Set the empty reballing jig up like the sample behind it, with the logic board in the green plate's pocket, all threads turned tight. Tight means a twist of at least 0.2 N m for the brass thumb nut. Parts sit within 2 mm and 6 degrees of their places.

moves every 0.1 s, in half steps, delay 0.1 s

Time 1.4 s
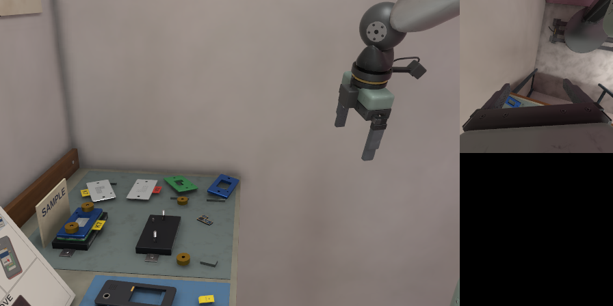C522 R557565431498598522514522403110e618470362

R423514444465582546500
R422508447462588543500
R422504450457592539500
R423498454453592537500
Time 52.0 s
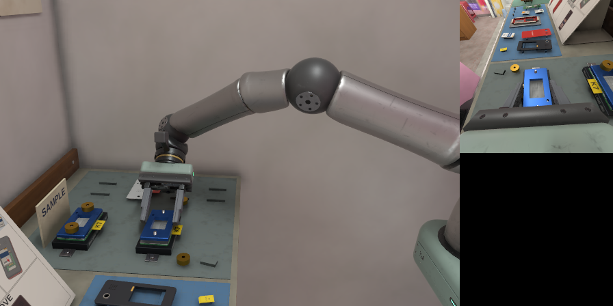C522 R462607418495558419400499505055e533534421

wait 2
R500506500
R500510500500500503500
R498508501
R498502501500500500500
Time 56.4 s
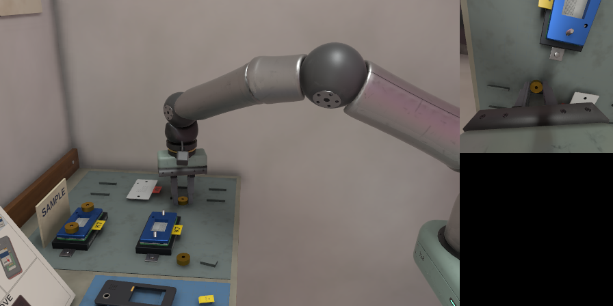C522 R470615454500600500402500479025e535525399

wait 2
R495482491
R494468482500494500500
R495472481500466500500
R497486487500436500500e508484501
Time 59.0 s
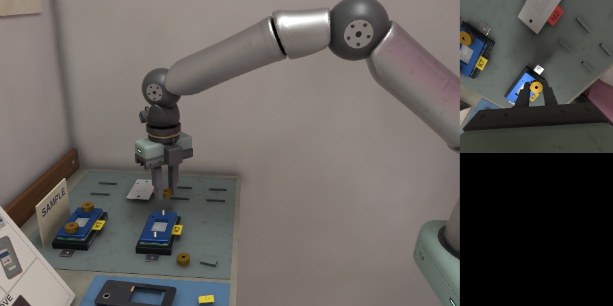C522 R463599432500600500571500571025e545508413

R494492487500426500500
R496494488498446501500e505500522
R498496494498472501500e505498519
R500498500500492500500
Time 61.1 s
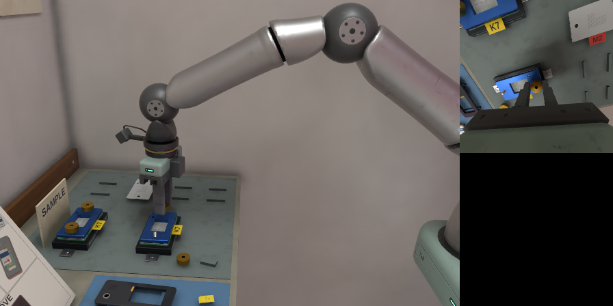C522 R462606429500600500526500597025e545511423

R500500500500498500500
R500500500
hold
hold
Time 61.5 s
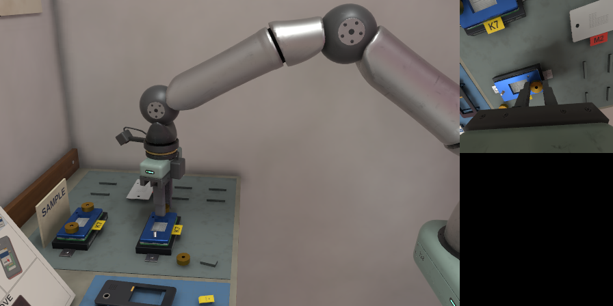C522 R463606429500600500525500597025e545511424

R500504500
R500508500500508500500
R500508500500548500500
R500504500500592500500
R500504500500610500500
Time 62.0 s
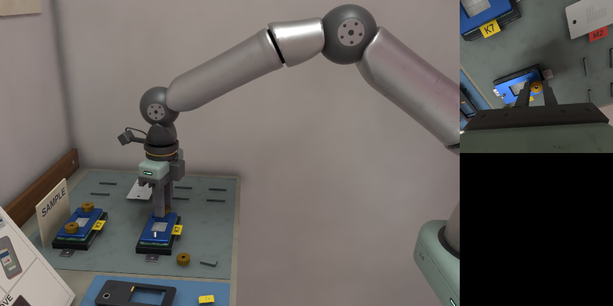C522 R462607429500600500540500592025e545511423

R500504500500614500500
R500504500500616500500
R501504502500614500500
R501504502500614500500
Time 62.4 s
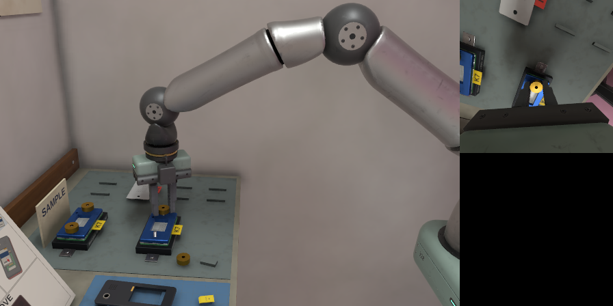C522 R462607429500600500595500530025e544511417

R501504502500616500500
R501502502500614500500e493504465
R501502502500614500500
R503502500500616500500
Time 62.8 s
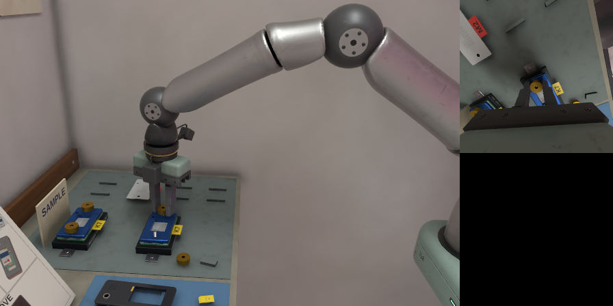C522 R462607429500600500585500448025e543511410

R503502500499614498500
R503502500499614498500
R503502500499614498500
R503502500499614498500e493514465
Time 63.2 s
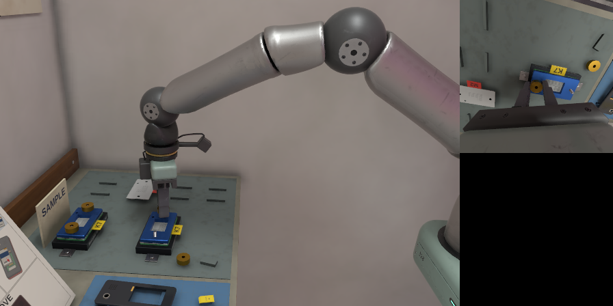C522 R462607429499600500514500401025e542512404

R503502500499614498500
R503502500499614498500
R502502499500614500500
R502502499500614500500
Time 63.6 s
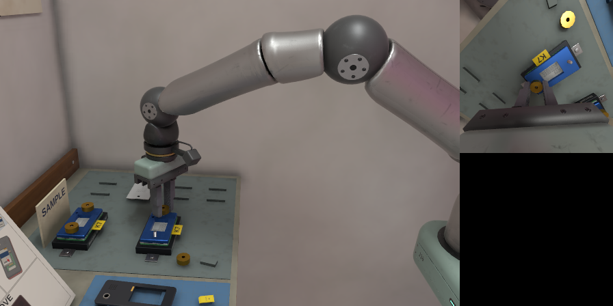C522 R462607429499600500434499425025e540515397

R502502499499614498500
R502502499499612498500
R502502499500612500500
R502502499500614500500e491522469
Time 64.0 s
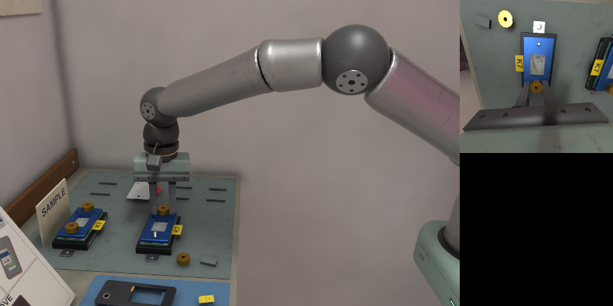C522 R462607429500600500400500501025e539518391

R502502499500614500500
R502502499500612500500
R502502499499612498500
R500502500499614498500
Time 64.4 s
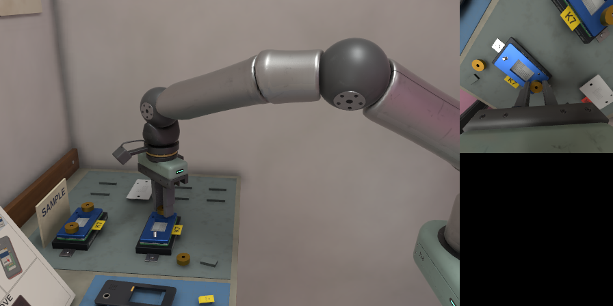C522 R462607429500600500436500577025e538522386

R500502500500614500500
R500502500500612500500e493526478
R500500500500604500500
R500500500500566500500
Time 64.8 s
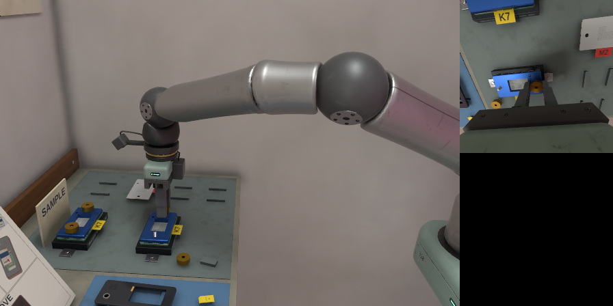C522 R462607429500600500518500598025e536527381

hold
hold
R500500500500500500500
hold
R500500500500500500528
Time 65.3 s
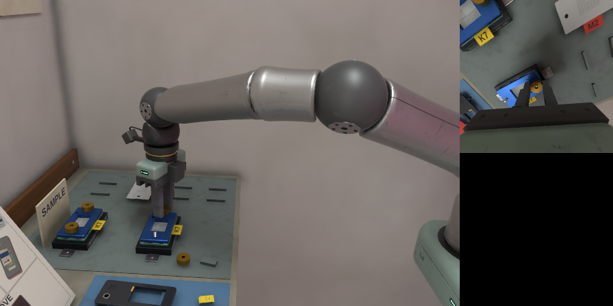C522 R462607429500600500545500589025e536528380

hold
hold
hold
R500500500500492500500
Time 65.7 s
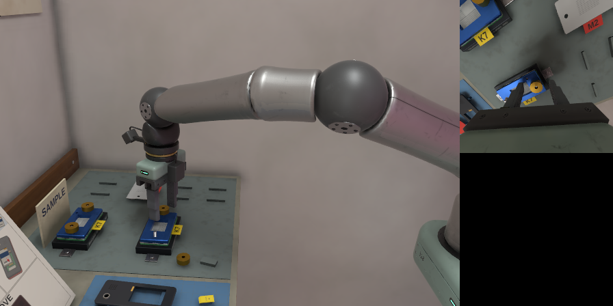C522 R462607429500600500545500589053e536528380

R500502500500450500500
R500500500500406500500
R501500502500386500500
R500500500500384500500e505482516
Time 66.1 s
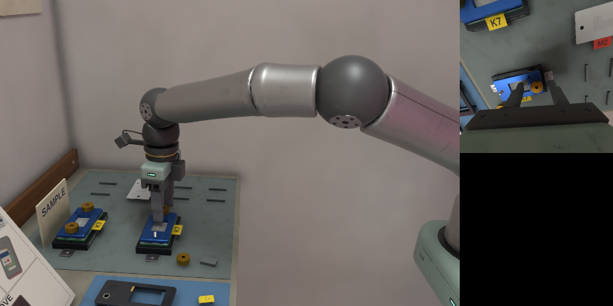C522 R462607429500600500510500600053e536526382

R500500500500384500500
R500500500500382500500
R500500500500382500500
R500500500500382500500
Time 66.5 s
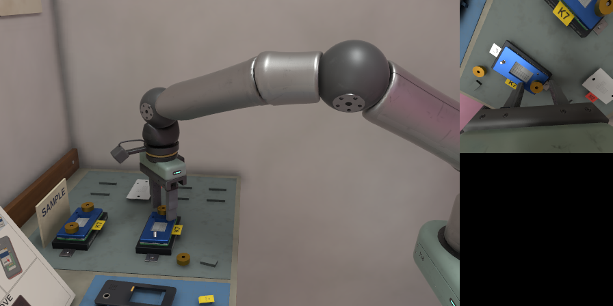C522 R463607429500600500428500570053e538522386

R500500500500384500500e506484521
R500498500500384500500
R499500498500382500500
R498498501500382500500
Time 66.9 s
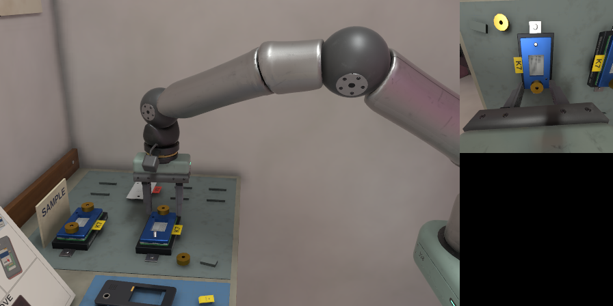C522 R462608429500600500401500488053e539518392

R500500500500382500500
R500500500500382500500e504488525
R501500502500384500500
R500500500500384500500
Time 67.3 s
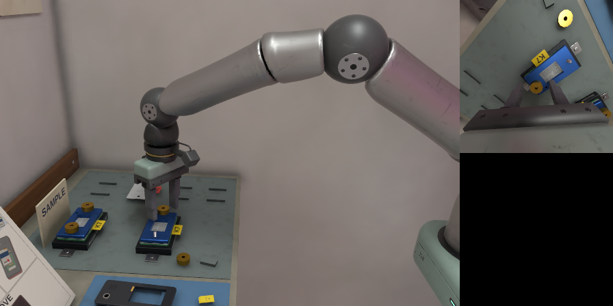C522 R462607429500600500448500414053e540514398

R500500500500384500500
R500500500500384500500
R500500500500382500500
R500500500500382500500e504496525
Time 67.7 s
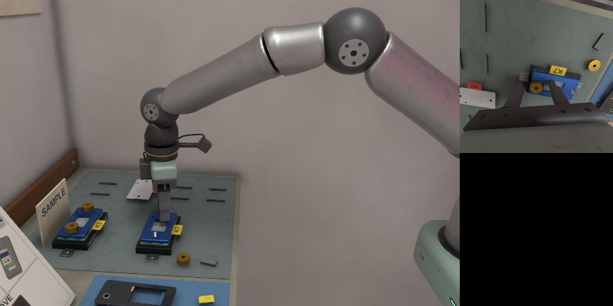C522 R462607429500600500534500406053e542512405

R500500500500384500500
R500500500500384500500
R500500500500384500500
R500500500500384500500
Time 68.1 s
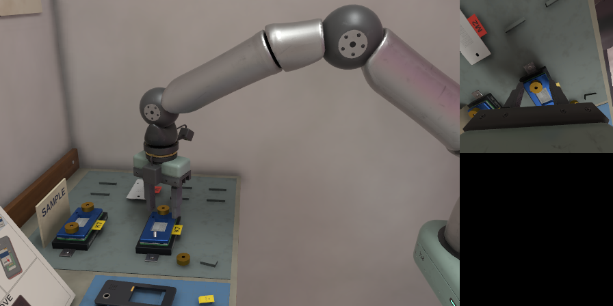C522 R462607429500600500595500468053e543511411

R500500500500382500500
R500500500500382500500
R500500500500384500500
R500500500500392500460e505500522
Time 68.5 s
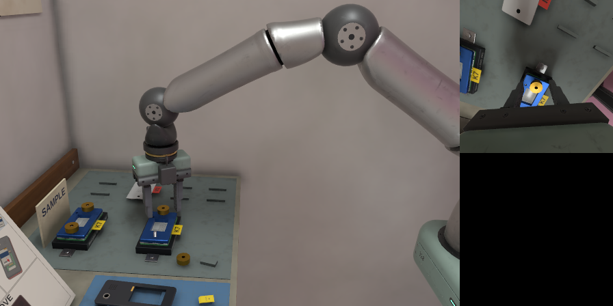C522 R462607429500600500584500555053e544511419

R500500500500432500460
R502502499498476501460
R500502500498498501490
R500502500500510500490
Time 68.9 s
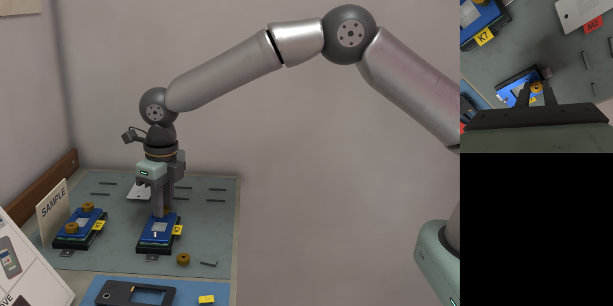C522 R462607429500600500545500589025e545511422

R502502499500550500490
R502502499500594500500
R502502499499614498500
R500502500499618498500
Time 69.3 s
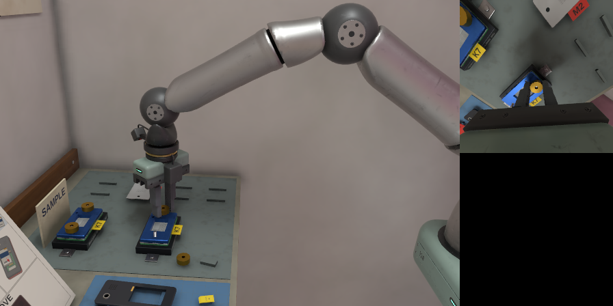C522 R462607429500600500574500567025e544511419

R500502500500620500500
R502502499502618499500
R502502499500616500500e493504462
R503502500500616500500
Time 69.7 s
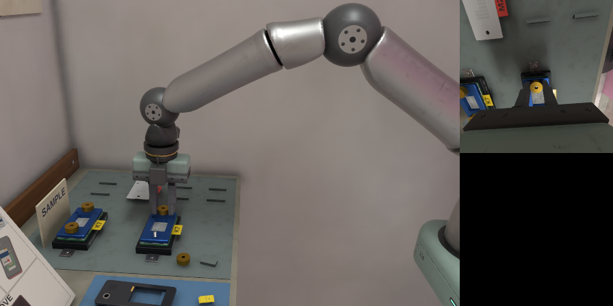C522 R462607429500600500599500483025e543511413

R503502500499618498500
R503502500499618498500
R502502499500618497500
R502502499499618498500
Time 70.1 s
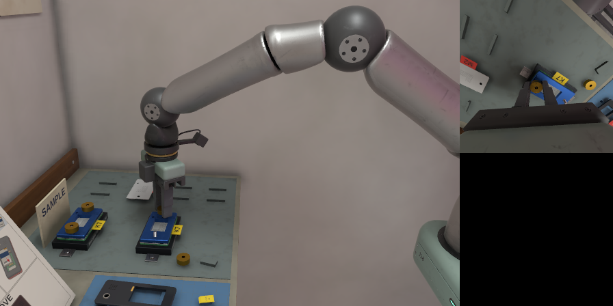C522 R462607429499600500549500413025e542512406

R502502499500618500500
R503502500499616498500e493514465
R503502500499616498500
R502502499500616500500
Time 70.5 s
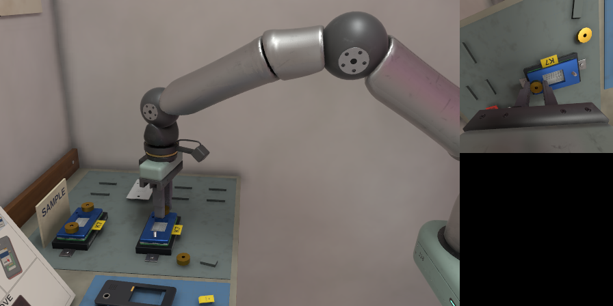C522 R462607429499600500462499408025e541514399

R502502499500618500500
R502502499499618498500
R502502499499616498500
R502502499500616500500
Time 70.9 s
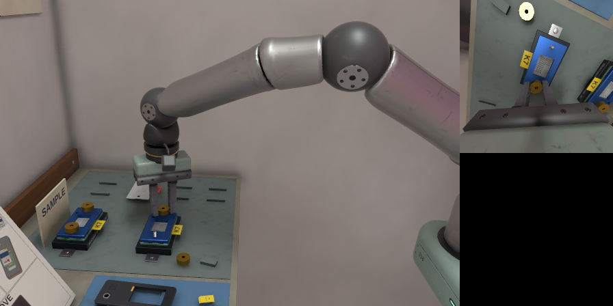C522 R462607429499600500404499472025e539517393

R502502499500618500500e491522469
R502502499500618500500
R502502499499618498500
R502502499499618498500
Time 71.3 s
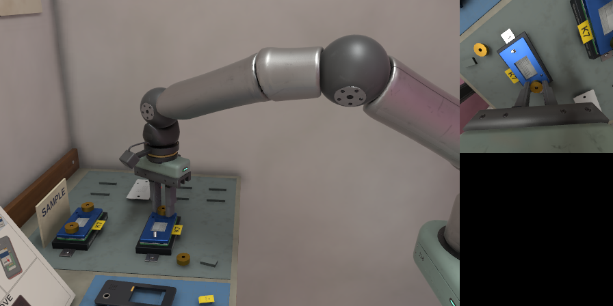C522 R462607429499600500418499558025e538521387

R502502499500616497500
R502502499502616499500
R502502499500618500500e493526478
R500502500500610500500
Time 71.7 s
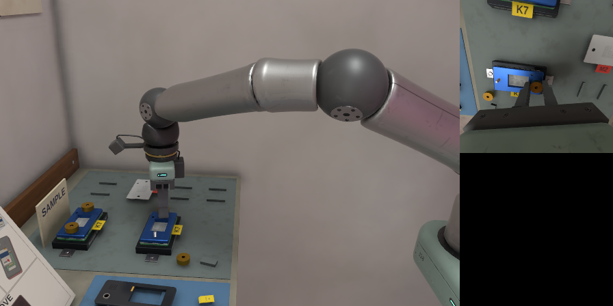C522 R462607429500600500494500600025e537526383

R500502500500566500500
R500502500500522500500
hold
hold
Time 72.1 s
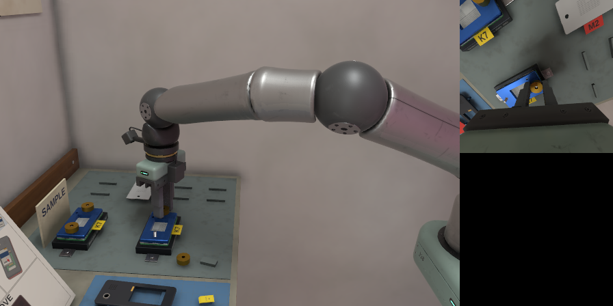C522 R462608429500600500545500589024e536529380

R502502499500500500528
hold
R500500500
hold
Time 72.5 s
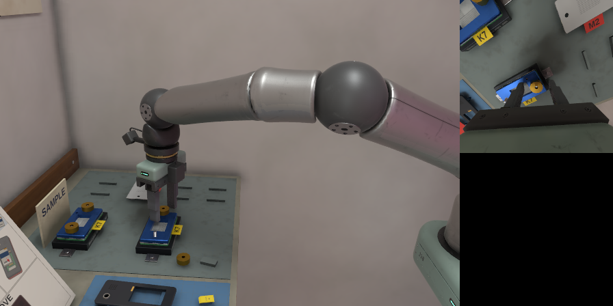C522 R463608429500600500545500589052e536529380

R500500500500492500500
R500500500500450500500
R500500503500406500500
R500500503500386500500e502484516
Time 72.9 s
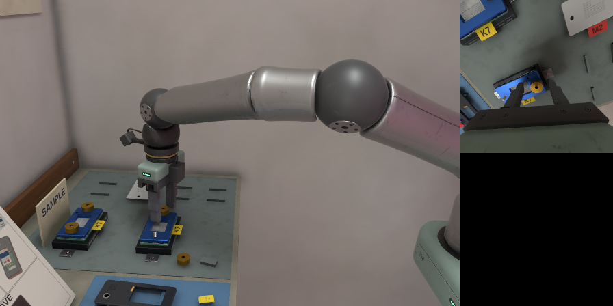C522 R462608429500600500530500595052e536528381

R500500500500384500500
R500500497500382500500
R500500500500382500500
R500500500500384500500
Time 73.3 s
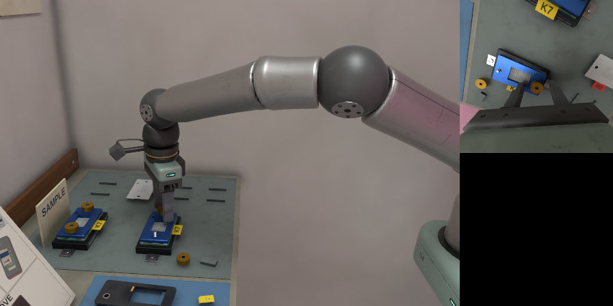C522 R463608429500600500445500584052e537523385

R500500500500384500500
R500498500500382500500e505484522
R500498500500382500500
R500500500500382500500
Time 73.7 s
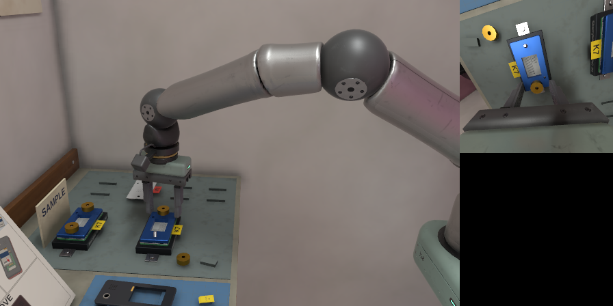C522 R462608429500600500400500510052e539519390

R500500503500384500500
R500500500500384500500
R499500498500382500500e504490525
R500500500500382500500
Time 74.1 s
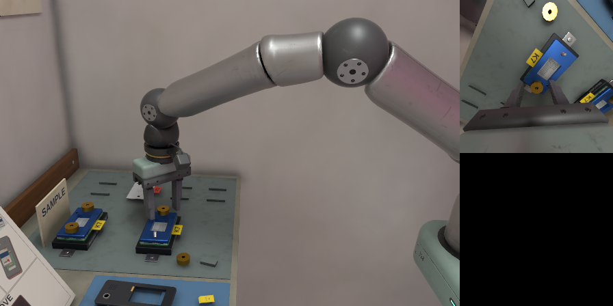C522 R462608429500600500430500428052e540515397

R500502500500384500500
R500500500500384500500
R500498500500382500500
R500500500500382500500
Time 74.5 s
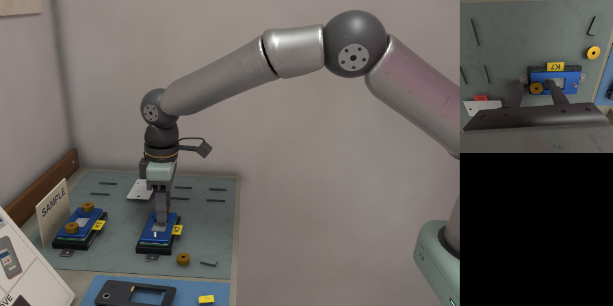C522 R462608429500600500513500401052e541513403

R500500500500384500500
R500500500500384500500e503496523
R500500500500384500500
R500500500500382500500
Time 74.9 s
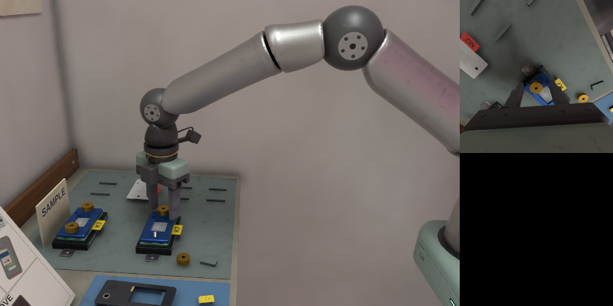C522 R462608429500600500585500448052e542512410

R501500502500382500500
R500500500500384500500
R500500500500384500500
R500500500500382500500
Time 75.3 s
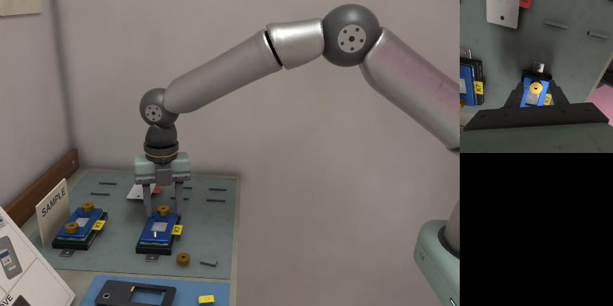C522 R462608429500600500594500534052e543511417

R502500499500390500460
R500500500500434500460
R500500500498478501460
R500500500500496500490
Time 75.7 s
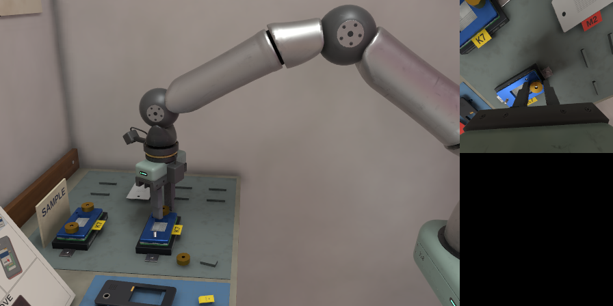C522 R462608429500600500546500589025e544512422

R500500500500508500490
R500500500500552500490e497498480
R500502500500596500500
R500502500500614500500
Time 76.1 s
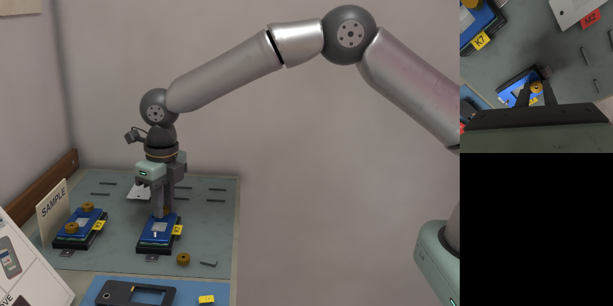C522 R462608429500600500559500581025e544512421

R501502502500616500500
R501502502500618500500
R501502502500618500500
R501502502502616499500
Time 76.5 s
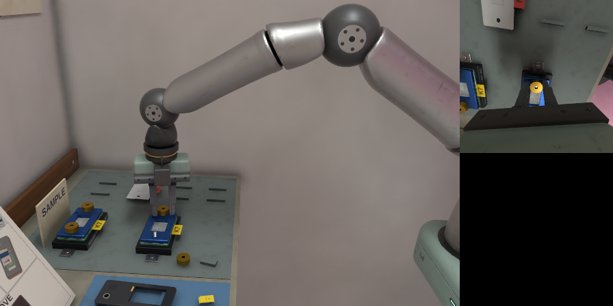C522 R462608429500600499600500506025e543511414

R501502502502616499500e493504462
R501502502500618500500
R503502500500618500500
R503502500499618498500
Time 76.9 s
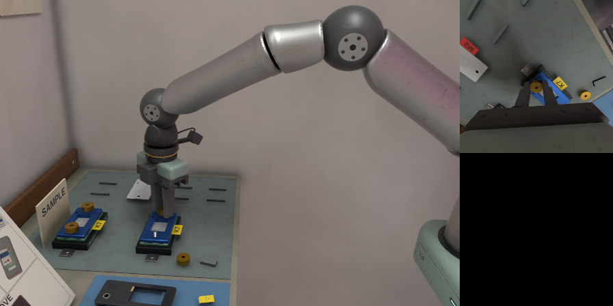C522 R462608429499600500567500426025e542512407

R503502500500618497500
R503502500500616497500
R503502500499616498500e493514465
R503502500500618500500
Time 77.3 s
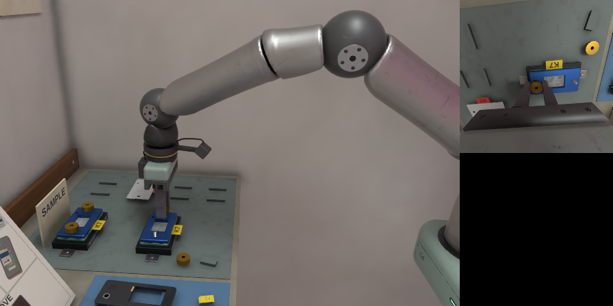C522 R462608429499600500483500401025e541514401

R503502500500618500500
R502502499499618498500
R502502499499616498500
R502502499500616500500
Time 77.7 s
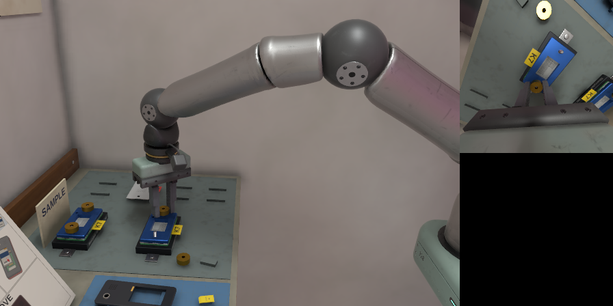C522 R462608429499600500412499452025e539517394

R502502499500618500500
R502502499500618500500e492524471
R502502499500616500500
R502502499499616498500
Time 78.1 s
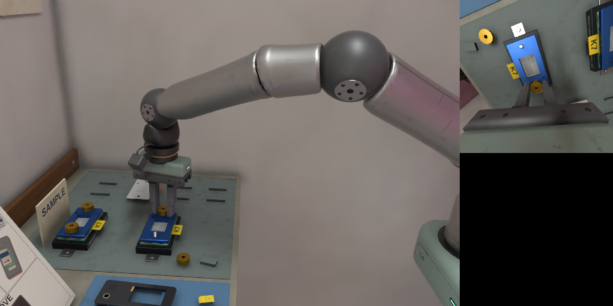C522 R462608429499600500408499538025e538520388

R502502499499618498500
R500502500500618500500
R500502500500618500500e491526476
R500502500500616500500
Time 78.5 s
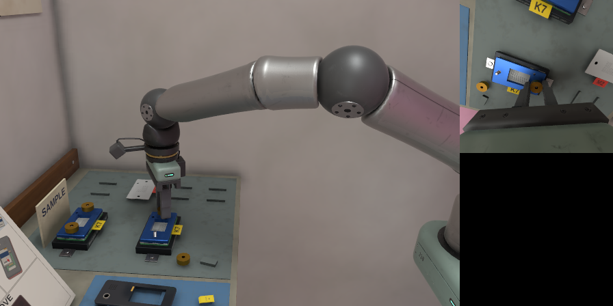C522 R462608429500600500472500596025e537525384

R500502500502608499500
R500502500500568500500
R500502500500524500500
hold
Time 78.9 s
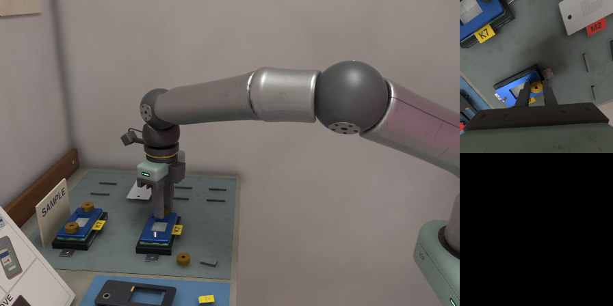C522 R462608429500600500544500590025e536529380

hold
R500502500500500500528
hold
R500500500
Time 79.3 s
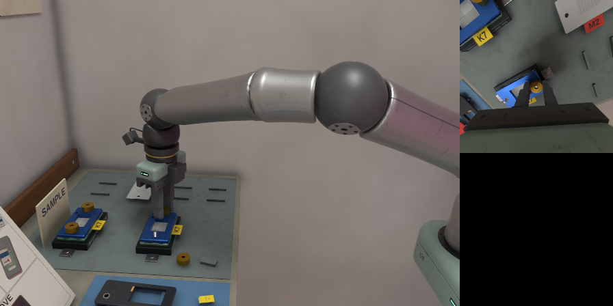C522 R462608429500600500546500589038e536529380

hold
R500500500500490500500
R500500500500450500500
R500500500500406500500e502488512
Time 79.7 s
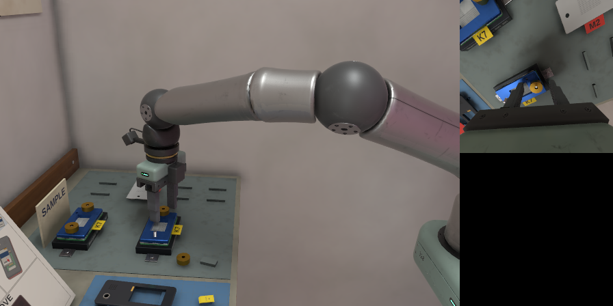C522 R462608429500600500543500590053e536529380

R498500501500386500500
R498500501500384500500
R501498502500384500500
R503500500500382500500
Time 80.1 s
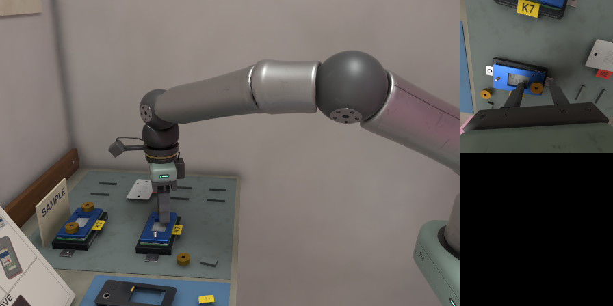C522 R462608429500600500466500594053e537525384

R500500500500382500500
R500500500500384500500e505484519
R499500498500384500500
R500500500500382500500
